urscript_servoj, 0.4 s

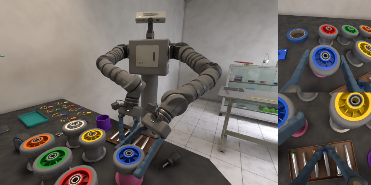R joints 78 -2 -98 57 -141 86 52, 662 56 23, 33 -7 -94, -19 -98 0, 9. L joints 69 32 -86 66 82 -25 -173, 793 129 72, 67 -47 -58, -57 -82 0, 101. Camera 1082 260 386, -91 -30 -29, -32 95 0
servoj([1.3561, -0.0401, -1.7048, 0.9974, -2.4676, 1.4971, 0.9113]) # right
rq_move(236) # right
servoj([1.2044, 0.5561, -1.4987, 1.1567, 1.4340, -0.4374, -3.0179]) # left
rq_move(47) # left

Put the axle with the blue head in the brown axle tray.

servoj([1.3561, -0.0419, -1.7060, 0.9946, -2.4659, 1.4962, 0.9103]) # right
rq_move(201) # right
servoj([1.2038, 0.5563, -1.4984, 1.1569, 1.4332, -0.4356, -3.0184]) # left
rq_move(66) # left
